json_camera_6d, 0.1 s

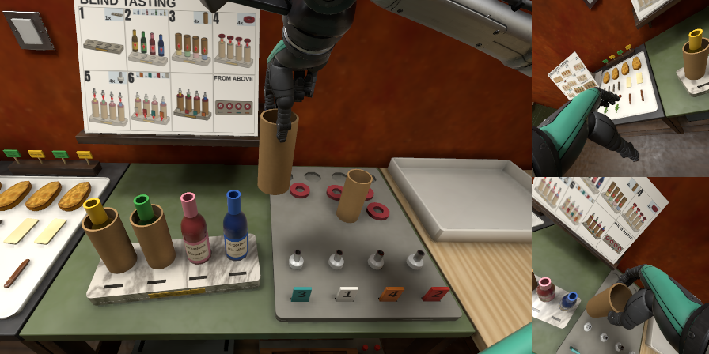R 20 -86 408, -5 79 61, -11 -61 78, 51, tips 15 13 124, 24 79 125, 7 79 126, -10 42 56, -22 42 51. L -496 132 279, -4 78 62, 37 59 -72, 96, tips 15 12 123, 21 -106 124, 4 -106 125, -13 -107 122, -28 -104 102. Base. Head -22 33. Camera 536, 4 -78 -62
{"right": {"position": [0.020, -0.086, 0.408], "rotation": [-0.992, 0.030, -0.120, -0.113, -0.614, 0.781], "gripper": 0.051, "thumb": [0.015, 0.013, 0.124], "index": [0.024, 0.079, 0.125], "middle": [0.007, 0.079, 0.126], "ring": [-0.010, 0.042, 0.056], "little": [-0.022, 0.042, 0.051]}, "left": {"position": [-0.496, 0.132, 0.279], "rotation": [0.930, -0.201, 0.308, 0.366, 0.589, -0.721], "gripper": 0.096, "thumb": [0.015, 0.012, 0.123], "index": [0.021, -0.106, 0.124], "middle": [0.004, -0.106, 0.125], "ring": [-0.013, -0.107, 0.122], "little": [-0.028, -0.104, 0.102]}, "base": [0.000, 0.000, 0.000], "head": [-0.376, 0.580]}

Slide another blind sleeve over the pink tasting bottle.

{"right": {"position": [-0.032, -0.100, 0.387], "rotation": [-0.992, 0.029, -0.122, -0.114, -0.615, 0.780], "gripper": 0.036, "thumb": [0.016, 0.033, 0.121], "index": [0.023, 0.068, 0.124], "middle": [0.006, 0.067, 0.123], "ring": [-0.010, 0.042, 0.057], "little": [-0.021, 0.042, 0.051]}, "left": {"position": [-0.496, 0.132, 0.279], "rotation": [0.930, -0.201, 0.307, 0.365, 0.589, -0.721], "gripper": 0.096, "thumb": [0.015, 0.012, 0.123], "index": [0.021, -0.106, 0.124], "middle": [0.004, -0.106, 0.125], "ring": [-0.013, -0.107, 0.122], "little": [-0.028, -0.104, 0.102]}, "base": [0.000, 0.000, 0.000], "head": [-0.374, 0.578]}
